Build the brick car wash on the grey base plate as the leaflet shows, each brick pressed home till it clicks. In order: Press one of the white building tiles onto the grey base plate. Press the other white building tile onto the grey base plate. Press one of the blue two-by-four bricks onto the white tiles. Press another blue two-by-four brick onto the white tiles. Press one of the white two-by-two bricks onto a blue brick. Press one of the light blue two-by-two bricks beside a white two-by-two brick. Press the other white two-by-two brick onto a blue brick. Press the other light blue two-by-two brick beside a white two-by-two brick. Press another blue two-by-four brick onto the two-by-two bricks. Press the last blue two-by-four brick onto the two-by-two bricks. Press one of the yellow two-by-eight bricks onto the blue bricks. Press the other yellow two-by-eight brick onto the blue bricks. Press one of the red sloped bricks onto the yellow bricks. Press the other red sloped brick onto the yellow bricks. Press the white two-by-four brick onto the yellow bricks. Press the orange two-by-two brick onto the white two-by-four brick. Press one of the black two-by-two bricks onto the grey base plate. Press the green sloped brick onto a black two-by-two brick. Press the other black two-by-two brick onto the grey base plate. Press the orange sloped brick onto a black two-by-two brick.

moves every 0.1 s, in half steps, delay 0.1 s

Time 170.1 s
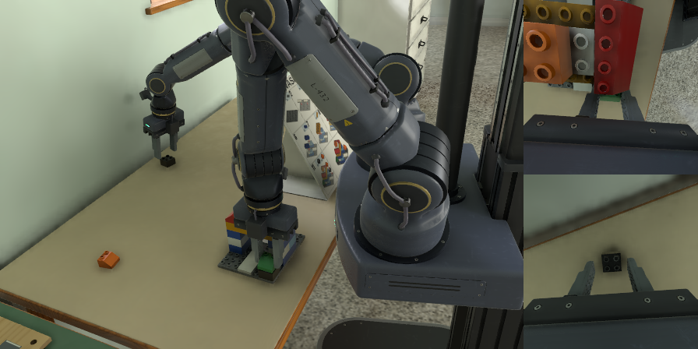C530 R421655555485598513564500577049e498561533 L495655428500600501589500454031e502525395

L500502502
L497502495
L499506494
L502510498
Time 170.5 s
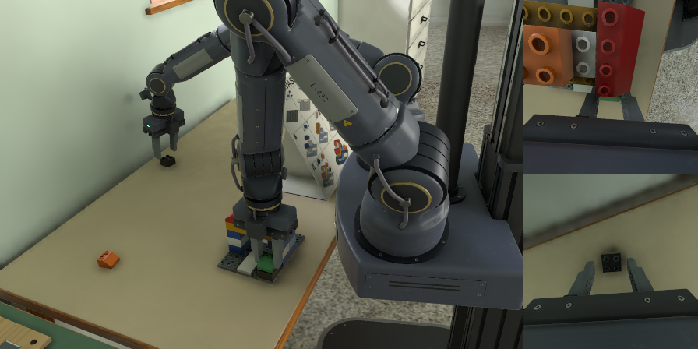C530 R421655555485598513564500577049e498561533 L495655428500600501589500454031e501525395

L504514501
L504514501
L502512500
hold
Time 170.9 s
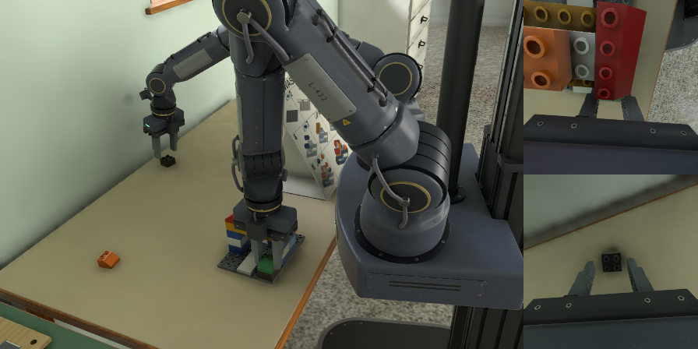C530 R421655555485598513564500577049e498561533 L495656428500600500589500454031e501525397

L502506500
L502502500
L504500501
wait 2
L502500498
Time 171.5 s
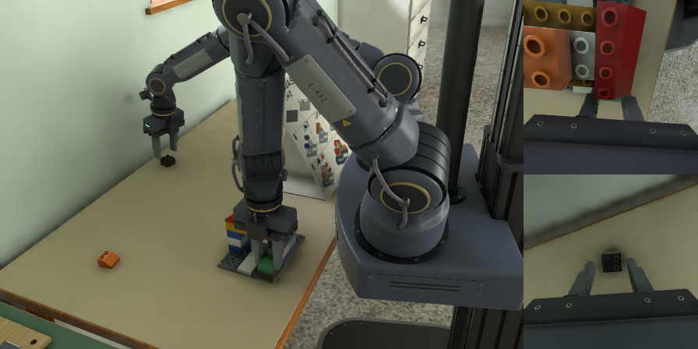C530 R421655555485598513564500577049e498561533 L495656428500600500589500454031e501525396

R502500500
R504512501500502502500
R504526501
R504528501
R502522500
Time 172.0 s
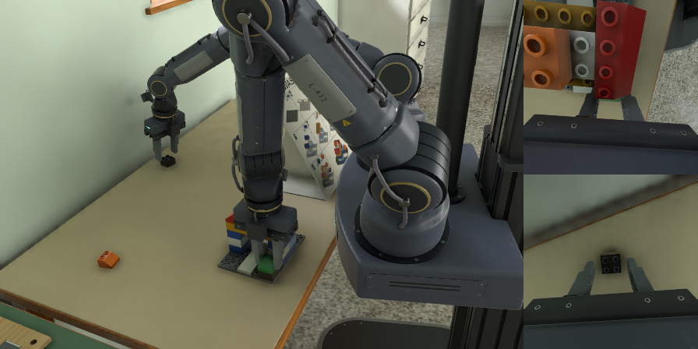C530 R421659555485598512565501576049e497563533 L495656428500600500589500454031e501525396

R502512500
R502506498502500500460 L502500500500500500511
R502500498502500500460
R502500498500500500460
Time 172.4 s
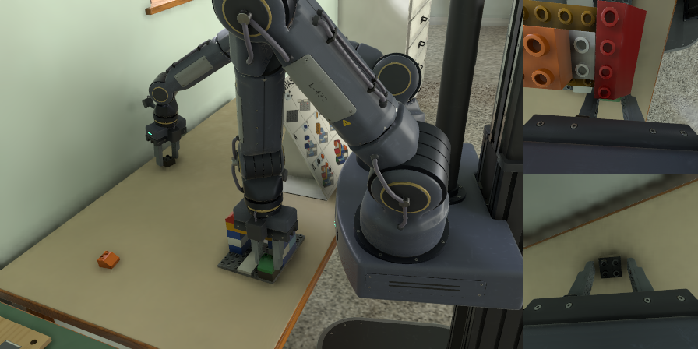C530 R421661555484598513565500576049e497564533 L495656428500600500589500454031e501525396

hold
R502498500500500500461
hold
R503496496500498500500 L500496498
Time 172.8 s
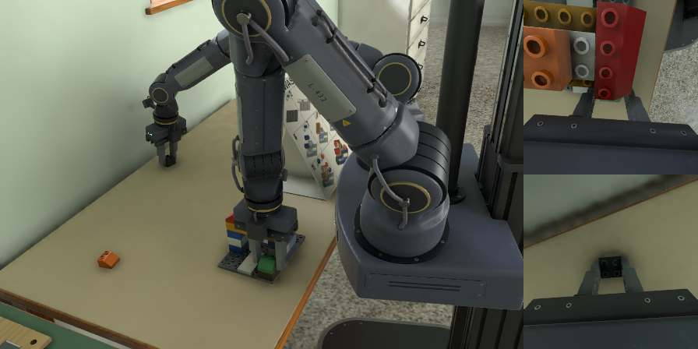C530 R422661555485598513565500576031e497564533 L495656428500600500589500454042e501526396

R511488484500492500500 L498478500500498500500
R524478468500482500500 L492456500500494500500
R543472445500468500500 L473432505500482500500
R558476424500456500500 L447420510500468500507
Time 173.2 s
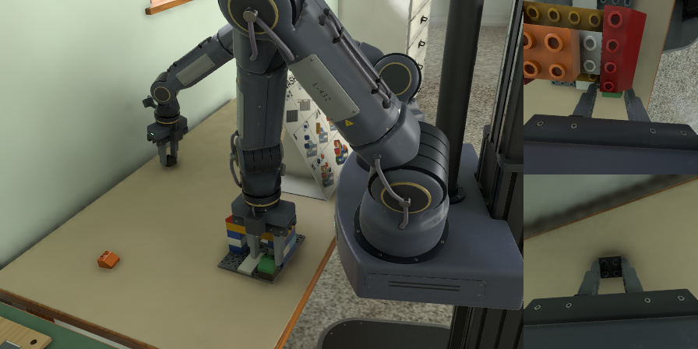C530 R425659551483598512558500582031e500556533 L493650428500600500590500457042e507522390

R566480409500448500500 L417428517500452500500
R570482401500444500500 L396450521500440500500
R572486402500444498500 L381474524500430500500
R575488398500442498500 L373490524500426500500
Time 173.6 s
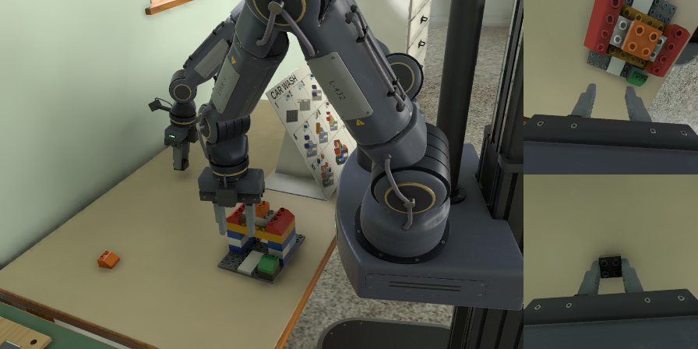C530 R439655532480598505523500597031e508542530 L475636432500600500600500492049e507522389

R577488399498442500500 L373504524500426500500
R577490399498442500500 L375512525500428502500
R576492401500444498500 L377520523500428502500
R576494401500442498500 L377528523500428502500
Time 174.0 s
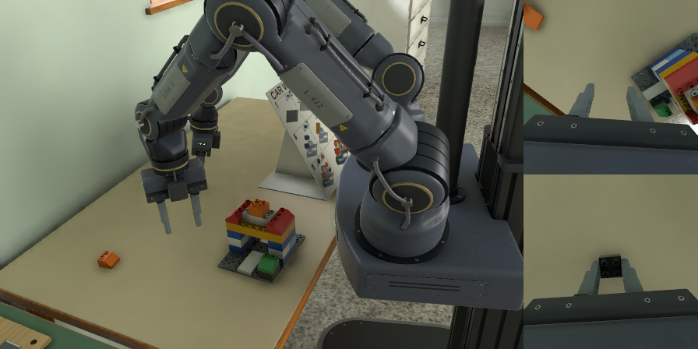C530 R454653511480598496481500598031e514534527 L448638437500600500590500545049e493532399

R577494399500442500500e512484488 L379534524500430502500
R579496399500442500500e507486485 L381538524500430502500
R578498401500442500500e501490476 L390542522500436502500
R577500399498442498500 L401546520500442502500
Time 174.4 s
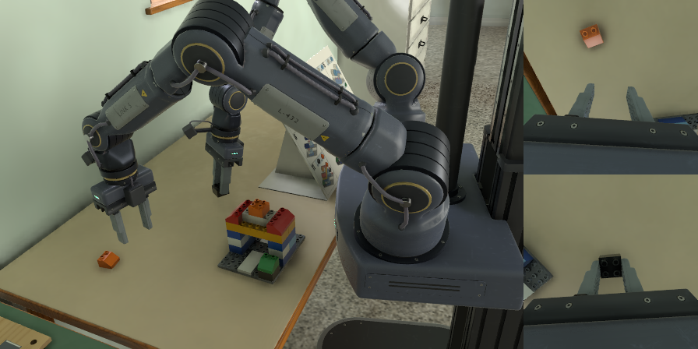C530 R470652490483598489442499582031e517530523 L423645442501600500556500583049e480548410

R573504404498446498500 L426544514500456502500
R567508415500452500500 L452538507500472502500
R553514435500462500500 L477526502500486502500
R537518454500474500500 L494518501
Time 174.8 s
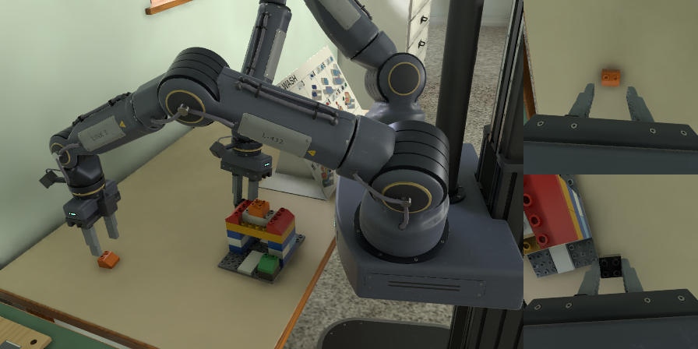C530 R485653471489598484416499554031e514530515 L409653445501600500531500595049e474563416

R519518477500486500500 L500510500
R507514493
hold
R502502500
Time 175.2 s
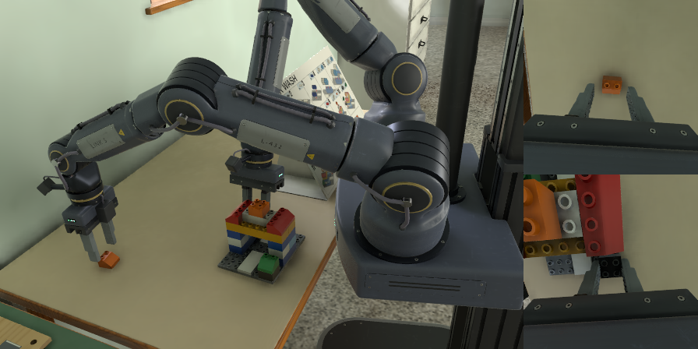C530 R488657467490598483411500546031e512531511 L408656445500600500530500595049e474564417

hold
hold
L502498500
hold
L504498503
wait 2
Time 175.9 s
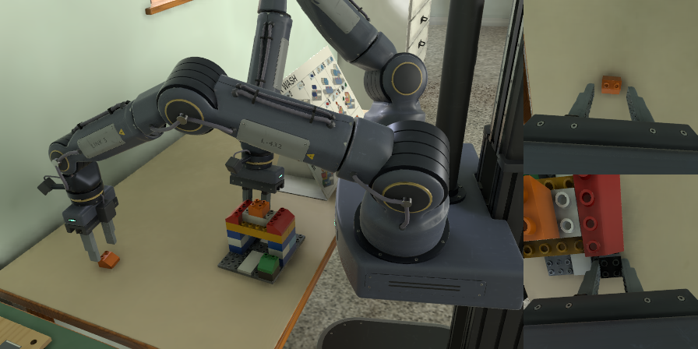C530 R488657466490598483412500547031e512531511 L408655445500600500530500595049e474563417

hold
R502502498498500500500
R502506498
R502510500
R502510500
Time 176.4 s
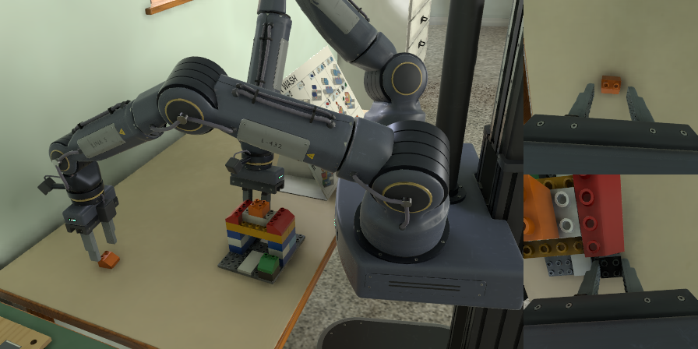C530 R488658466491598482412500547031e511532511 L408655445500600500530500595049e474563417

R502506498
R505502497
R504502501
R503502507
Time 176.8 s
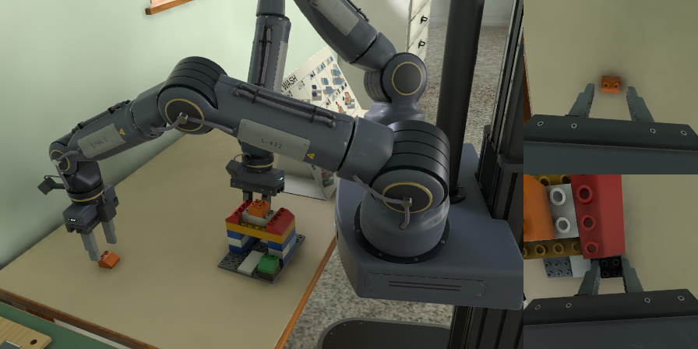C530 R488659466491598482412500547031e511532510 L408655445500600500530500595049e474563417

R501502504
R498504498
R501506494
R502512498
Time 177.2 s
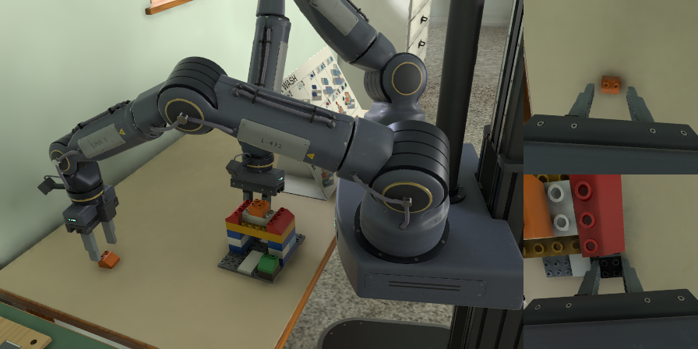C530 R488659466491598482412500547031e511533510 L408655445500600500530500595049e474563417

R504514501
R502512500
R502510500500502500500
hold
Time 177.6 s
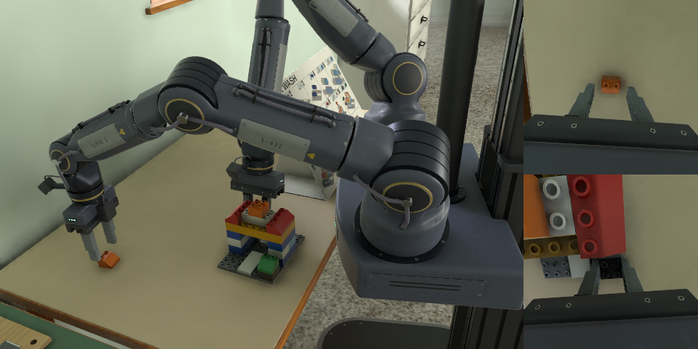C530 R488660466491598482412500547031e510533509 L408655445500600500530500595049e474563417

R502504500
R502500500
R502498500
L502496500
hold
R502498500
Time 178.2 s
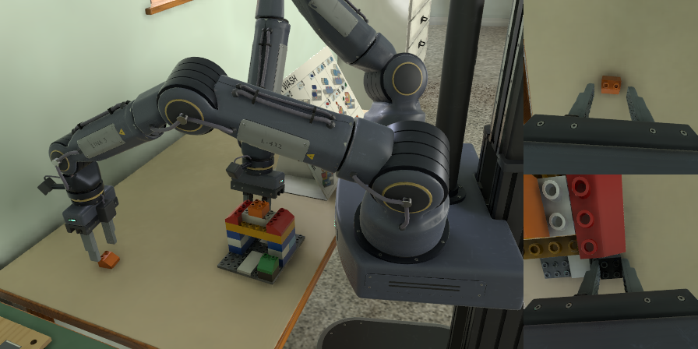C530 R488660466490598482412500547031e510533509 L408655445500600500530500595049e474563417

R502498500500500500510
R502498498504500499508
R501496496507498497500
R498476491507498497500
R494458489502500498500
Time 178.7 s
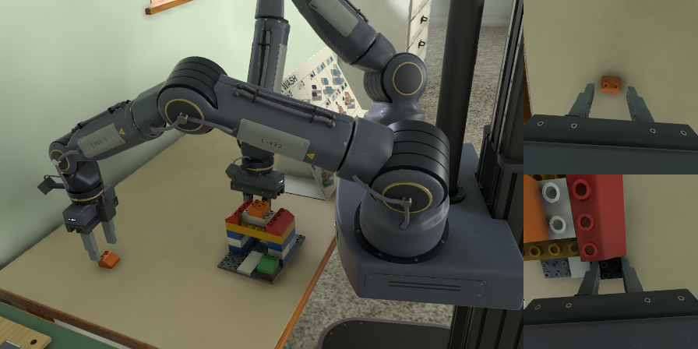C530 R488660466492599485411500547039e511533509 L408655445500600500530500595049e474563417

R496466491
R501486496
hold
hold
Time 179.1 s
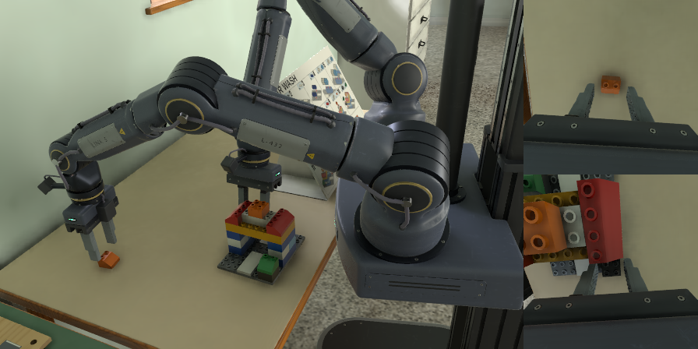C530 R487654464492599486412500547039e513531511 L408655445500600500530500595049e474563417

R500500500500500500475
hold
hold
hold
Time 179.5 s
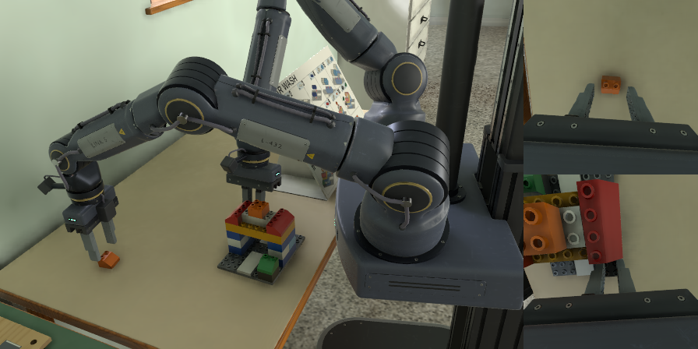C530 R487654464493599486412500547014e513531511 L408655445500600500530500595049e474563417

R502500500
R502506500
R502512500
R502512500
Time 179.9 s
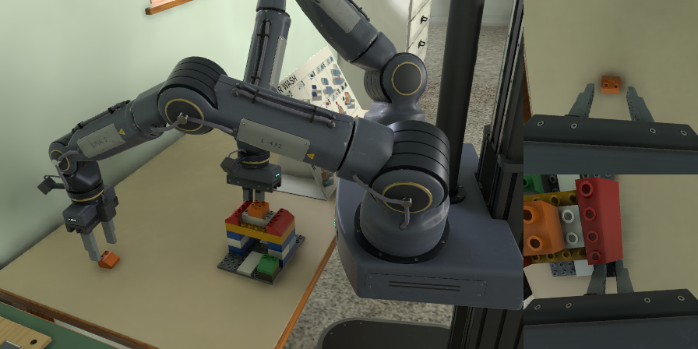C530 R487656464493599486412500547014e512532510 L408655445500600500530500595049e474563417

R502510500
hold
R504510503
R504512501
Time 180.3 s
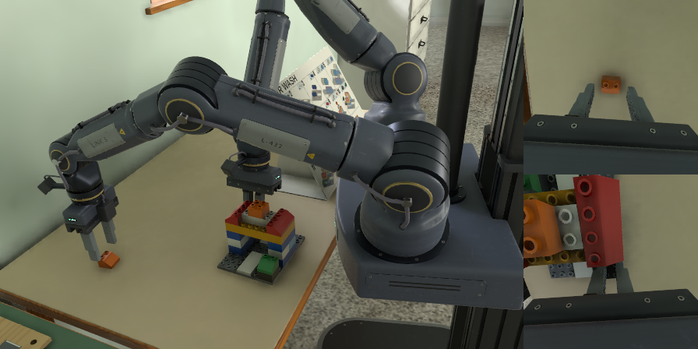C530 R487656464492599485412500547014e511532510 L408655445500600500530500595049e474563417

R504514501
hold
R504512501
R504504501
R504494501
hold
R502494500
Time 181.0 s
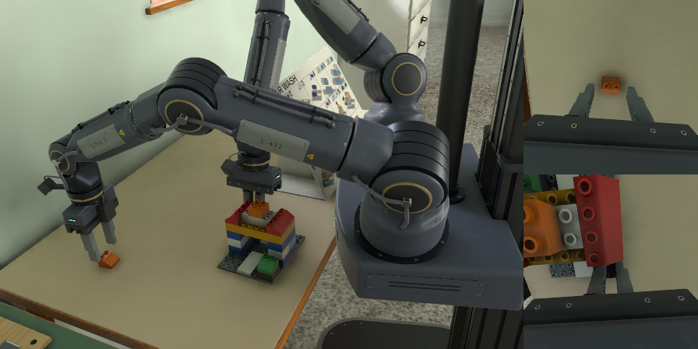C530 R487656464493599485412500547014e512532510 L408655445500600500530500595049e474564417

hold
hold
L504514499
L504528499
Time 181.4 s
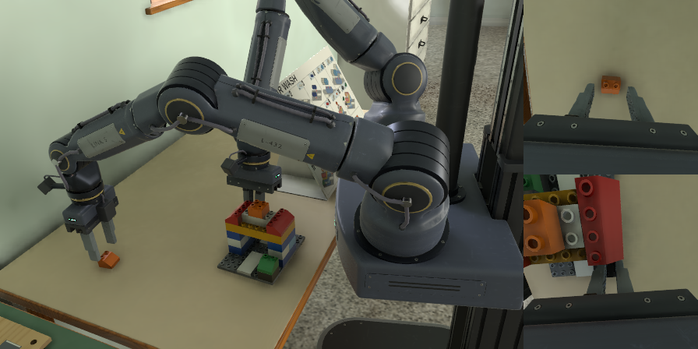C530 R487655464493599486412500547014e512532510 L408656445500600500530500595049e473564417

L504530499
L502522500
L502512498
L502506498500500500460
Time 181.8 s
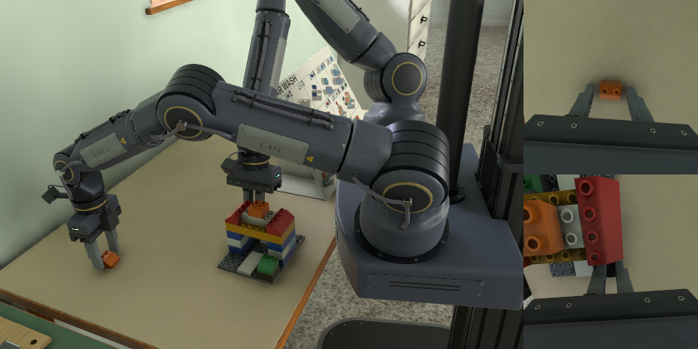C530 R487655464492599486412500547014e512532510 L409662445500600500530500595049e473567417

L502502500500500500460
L502500500500500500460
L502498500
L502498500500500500461
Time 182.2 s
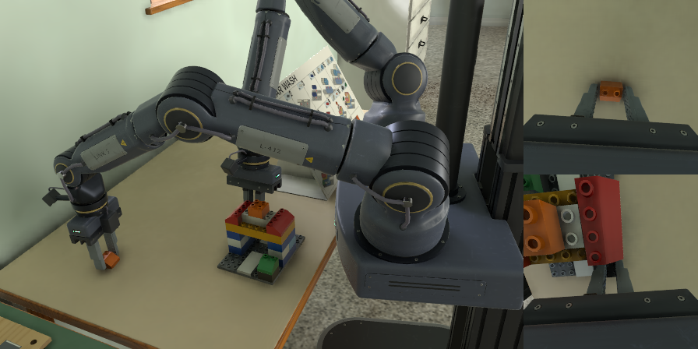C530 R487655464492599486412500547014e512532510 L409662445500600500530500595031e472567417

L502498500
R502496502 L504494501
R494486511 L507480507500496502500
R485472524 L515462519500490502500
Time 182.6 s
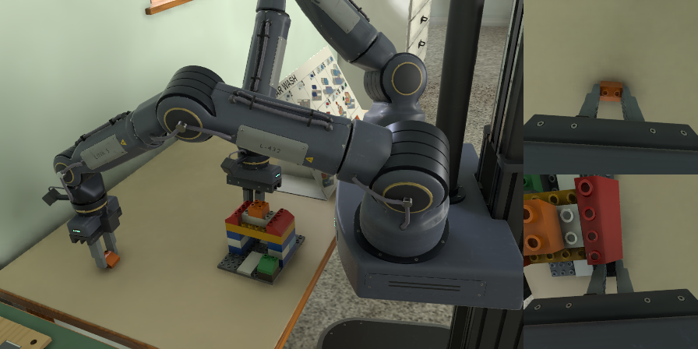C530 R487654465493599486412500547014e513531512 L409661445500600500529500596031e473566417

R471464547 L533448539500480500500
R457462567 L548440558500472500500
R445466583 L564436569500464500500
R443470587 L574440571500458500500
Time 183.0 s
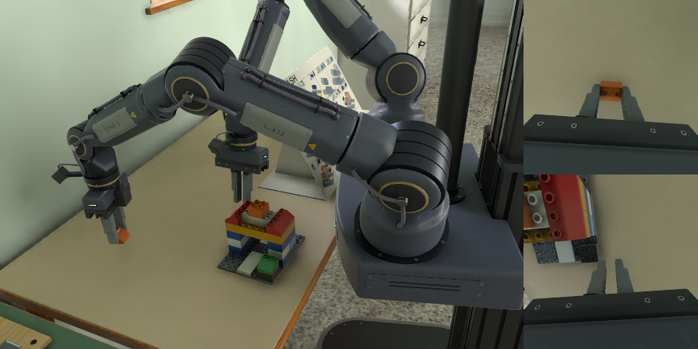C530 R478647478493599485412500547014e517531526 L418649456499600500510500599031e479554423

R438476590 L584444569500452498500
R437480592 L592450563500450498500
R440488590 L602454552500446500500
R446496579 L608458541500444500500
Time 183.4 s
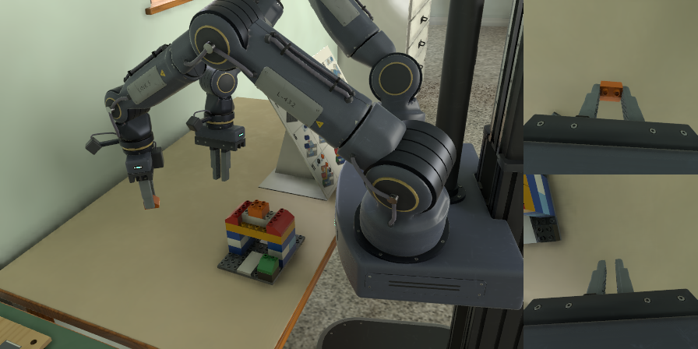C530 R465643497493599485412500547014e520535538 L437639470500600500474500597031e491539430

R460508558 L613466528500444500500
R475516536 L615474514500444498500
R488518518 L620484501500444498500e568446497
R497514506 L622496489500444500500
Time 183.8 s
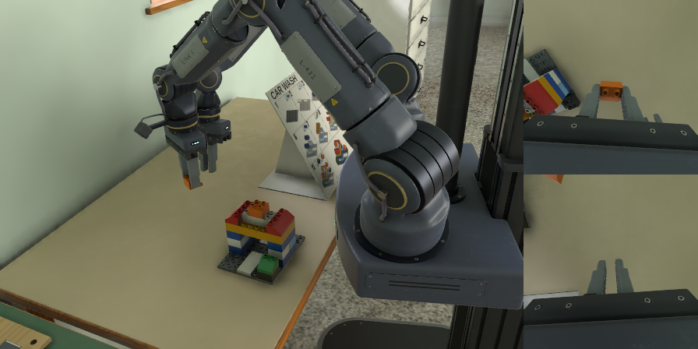C530 R458646506493599485412501547014e518539542 L461633474500600500438500578031e507526431

R500506498 L617516476500448500500
L610534468500452498500
L588554468500462498500
L565568472500472500500
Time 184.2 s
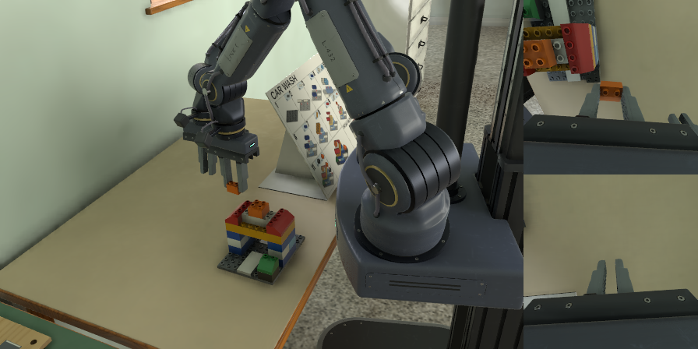C530 R458647506493599485412500547014e517540542 L483640468500600500415500553031e518521433

L536564482500486500500
L518552491500494500500
L507534497
L502520498
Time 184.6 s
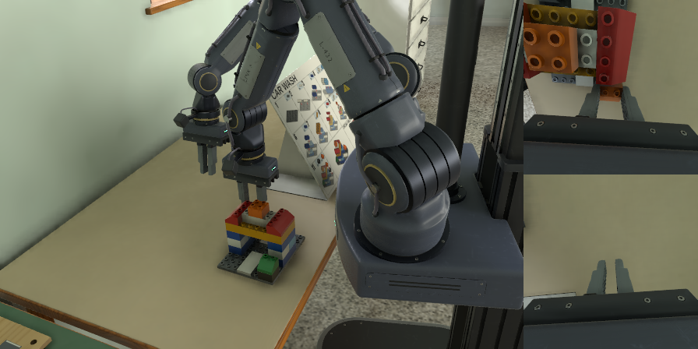C530 R458647506493599485412500547014e517540542 L488651466500600500412500547031e516525439

L500508498
hold
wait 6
L503502496
L503506494
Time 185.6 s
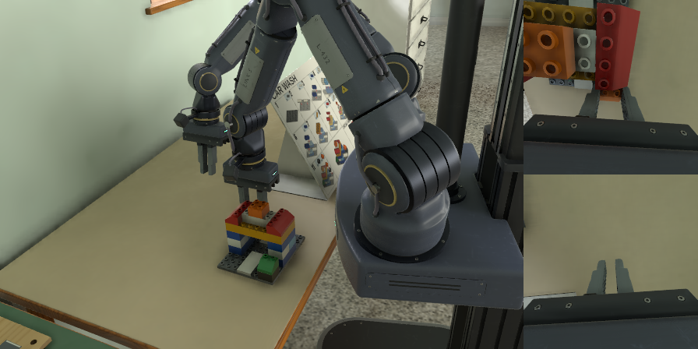C530 R458647506492599485412500547014e517540542 L488653466500600500412500547031e515525439

L501512494
L501512496
L503506496
L507502497
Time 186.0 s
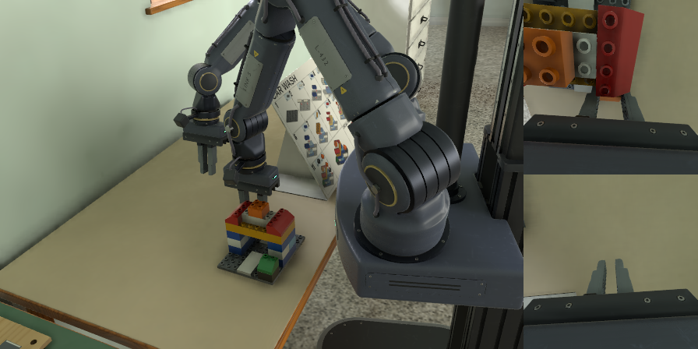C530 R458647506492599485412500547014e517540542 L488655465500600500412500547031e514526440

L506502501
L503502505
L500502500
L497504493
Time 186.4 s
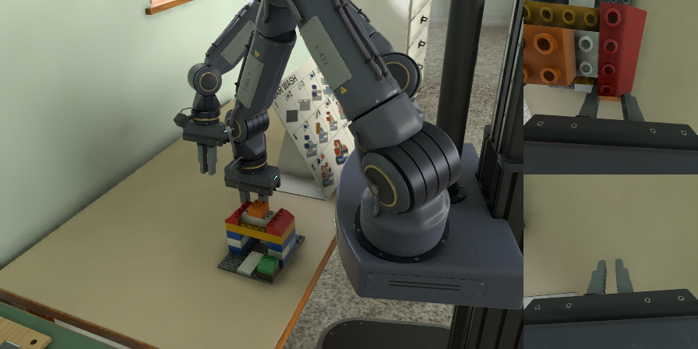C530 R458647506492599485412500547014e517540542 L488655466500600500412500547031e514526440

L499508494
L502512498
L504512501
hold
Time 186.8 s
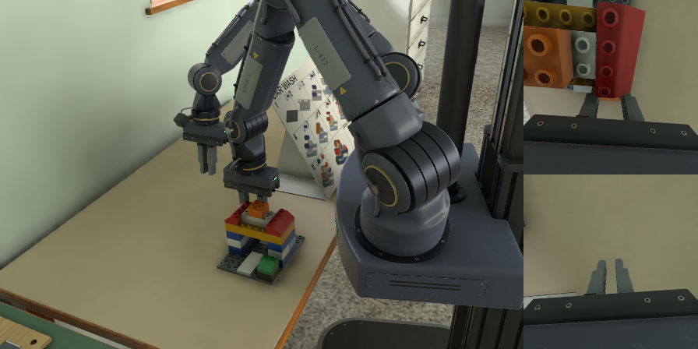C530 R458647506492599485412500547014e517540542 L488656465500600500412500547031e513527441

hold
L500498498
hold
hold
hold
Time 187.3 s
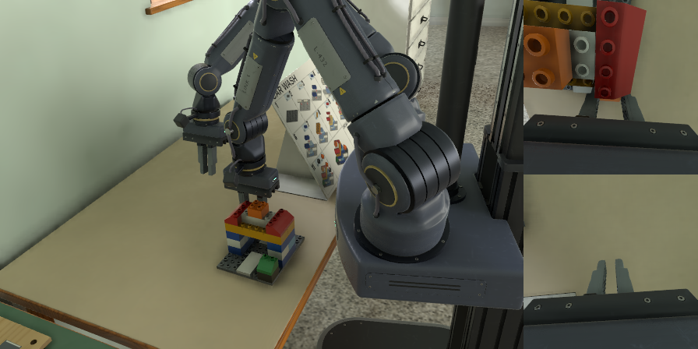C530 R458647506493599485412500547014e517540542 L488656465500600500412500547031e513527441

L502500500500500500511
hold
hold
L502498498
hold
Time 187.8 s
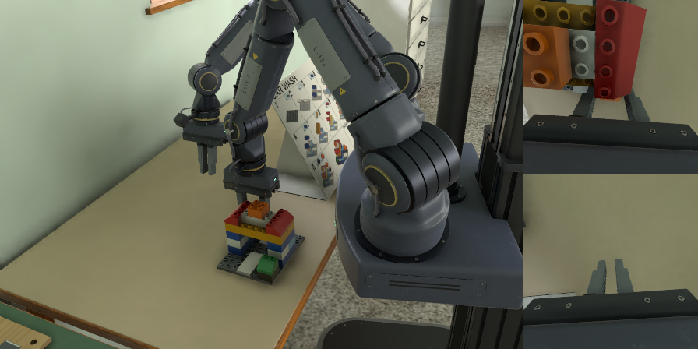C530 R458647506492599485412500547014e517540542 L488656465500600500412500547042e513527441

L505486497
L507470495
L515442487
L523416476500500502519
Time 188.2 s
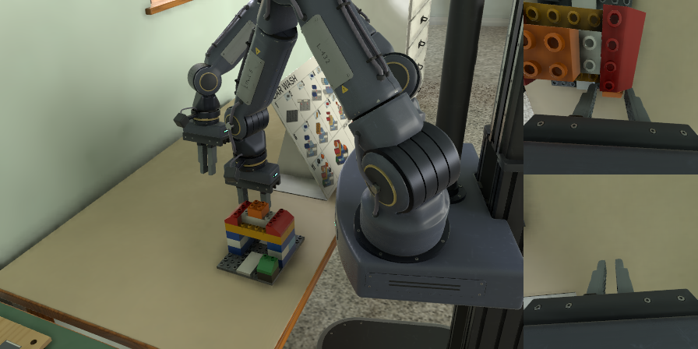C530 R458647506493599485412500547014e517540542 L489650464500600500412500547042e517523437

L537400464
L550398455500500500500
L558402444
L563408437
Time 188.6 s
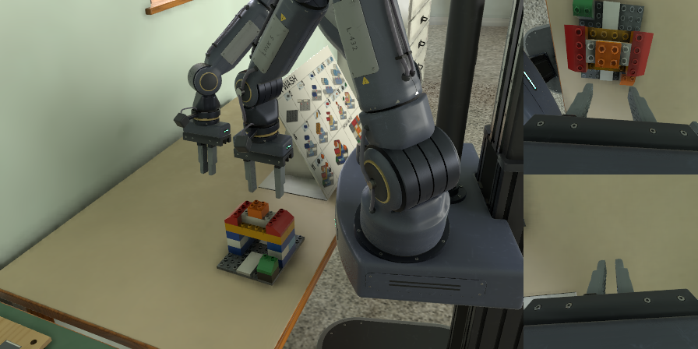C530 R458647506493599485412500547014e517540542 L498629455499600500412499547061e533511417

L565422435
L567432436
L553464449
L535494466
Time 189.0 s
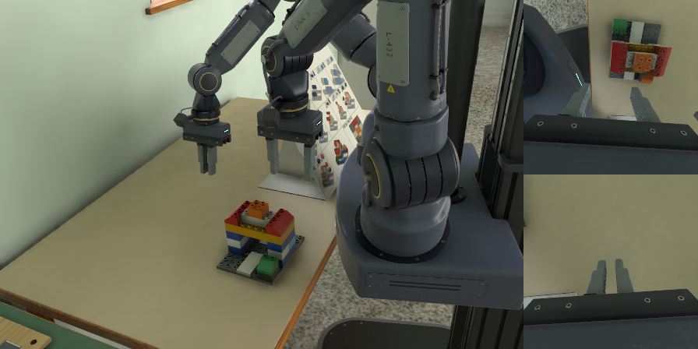C530 R458646506493599485412500547014e517540542 L511616443499600501412499547061e544509390

L518508483
L507504493
hold
hold
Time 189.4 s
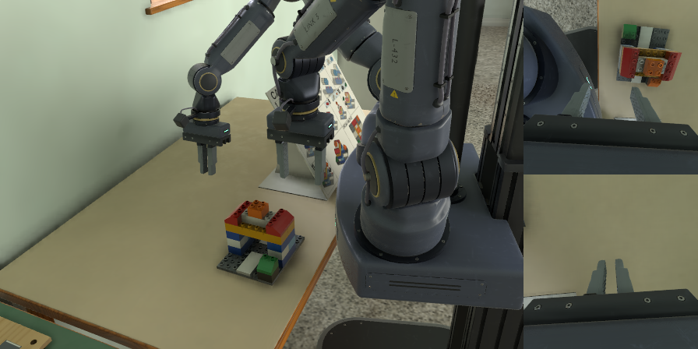C530 R458647506493599485412500547014e517540542 L513617441500600500412500547061e545509388

R502498500500500500540 L502500500
R502500500500500500540
R502500500500500500540
R502498498500500500540
R500498498500500500540
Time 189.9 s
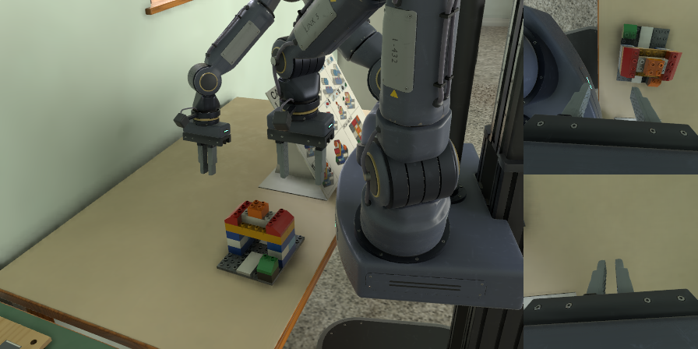C530 R458647506493599485412500547022e517540542 L513617441500600500412500547061e545509388

R500498498500500500531
hold
hold
hold
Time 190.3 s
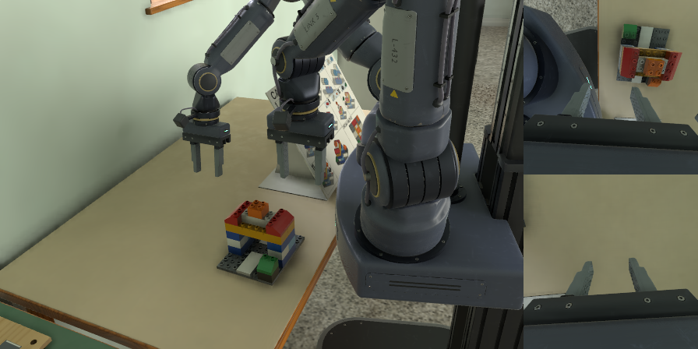C530 R458647506493599485412501547058e517540542 L513617441500600500412500547061e545509388

hold
hold
hold
hold
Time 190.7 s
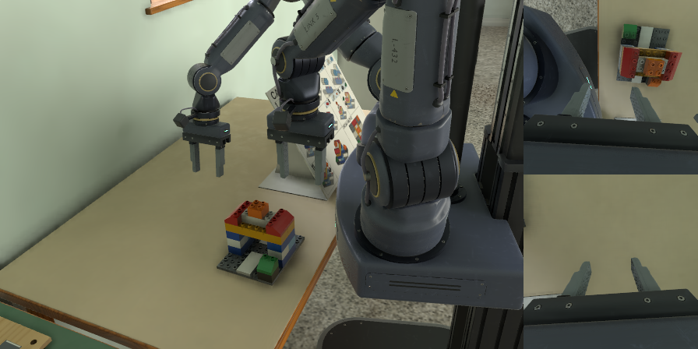C530 R458647506493599485412501547060e517540542 L513617441500600500412500547061e545509388

hold
hold
hold
hold
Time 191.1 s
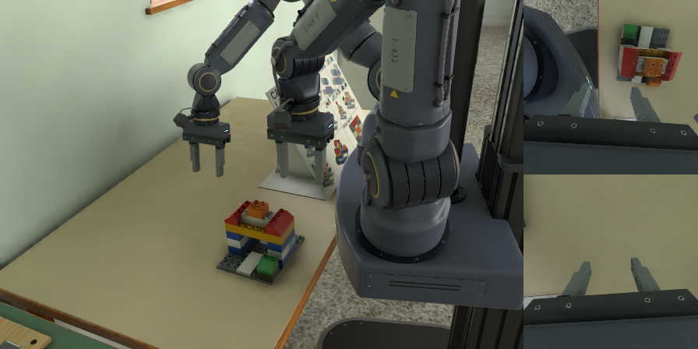C530 R458647506493599485412501547060e517540542 L513617441500600500412500547061e545509388

done
